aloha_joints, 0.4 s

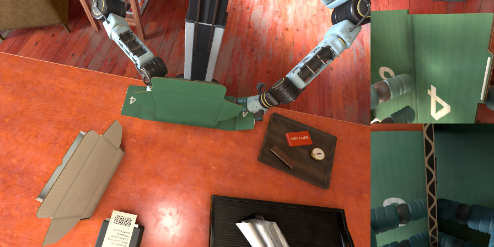R joints 40 24 -61 88 45 -90 -43, 454 -99 6, 1 0 -100, -8 100 0, 0, tips 19 -6 108, 19 8 108, -19 7 107, -19 -7 107. L joints 46 63 -77 97 88 -53 -60, 424 241 2, 3 -39 -92, -7 92 -39, 33, tips 19 24 109, 19 -25 109, -19 -25 110, -19 24 109. Torso joints 847. Base. Camera 826 76 744, -38 -7 -92, -22 98 2
[0.804, 1.104, -1.345, 1.696, 1.538, -0.922, -1.044, 0.29, 0.019, 0.024, 0.109, 0.019, -0.025, 0.109, -0.019, -0.025, 0.110, -0.019, 0.024, 0.109, 0.692, 0.424, -1.065, 1.536, 0.787, -1.571, -0.752, 0.00, 0.019, -0.006, 0.108, 0.019, 0.008, 0.108, -0.019, 0.007, 0.107, -0.019, -0.007, 0.107, 0.847, 0.000, 0.000, 0.000]

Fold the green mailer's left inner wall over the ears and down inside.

[0.846, 1.102, -1.302, 1.811, 1.544, -0.964, -0.928, 0.29, 0.019, 0.024, 0.109, 0.019, -0.025, 0.109, -0.019, -0.025, 0.109, -0.019, 0.024, 0.108, 0.690, 0.420, -1.068, 1.519, 0.787, -1.563, -0.759, 0.00, 0.019, -0.002, 0.105, 0.019, 0.001, 0.103, -0.019, 0.003, 0.106, -0.019, -0.003, 0.105, 0.847, 0.000, 0.000, 0.000]
